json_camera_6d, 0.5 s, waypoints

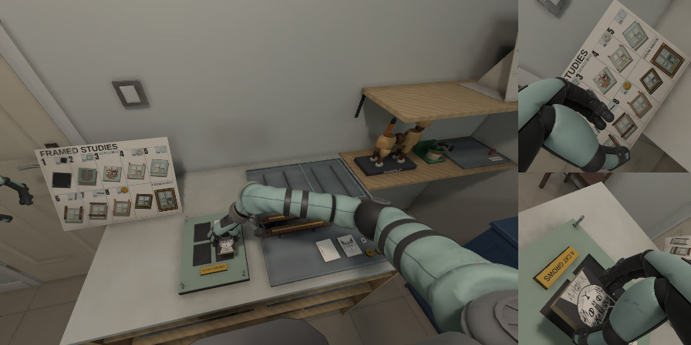R -103 215 622, 1 73 68, -98 13 -13, 51, tips 13 8 105, 20 72 105, 6 72 105. L -526 79 430, -1 73 69, -5 69 -73, 30, tips 12 -18 104, 17 -61 105, 4 -61 105. Base. Head -12 42. Camera 668, 1 -72 -69
{"right": {"position": [-0.103, 0.215, 0.622], "rotation": [0.189, 0.671, -0.717, -0.982, 0.135, -0.132], "gripper": 0.051, "thumb": [0.013, 0.008, 0.105], "index": [0.020, 0.072, 0.105], "middle": [0.006, 0.072, 0.105]}, "left": {"position": [-0.526, 0.079, 0.430], "rotation": [0.999, 0.037, -0.030, -0.047, 0.687, -0.725], "gripper": 0.030, "thumb": [0.012, -0.018, 0.104], "index": [0.017, -0.061, 0.105], "middle": [0.004, -0.061, 0.105]}, "base": [0.000, 0.000, 0.000], "head": [-0.201, 0.742]}

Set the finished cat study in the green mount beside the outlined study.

{"right": {"position": [-0.118, 0.239, 0.646], "rotation": [0.186, 0.676, -0.713, -0.983, 0.129, -0.134], "gripper": 0.036, "thumb": [0.014, 0.022, 0.104], "index": [0.019, 0.065, 0.105], "middle": [0.005, 0.064, 0.104]}, "left": {"position": [-0.526, 0.079, 0.429], "rotation": [0.999, 0.040, -0.028, -0.047, 0.690, -0.722], "gripper": 0.031, "thumb": [0.012, -0.018, 0.104], "index": [0.017, -0.060, 0.105], "middle": [0.004, -0.061, 0.105]}, "base": [0.000, 0.000, 0.000], "head": [-0.201, 0.741]}
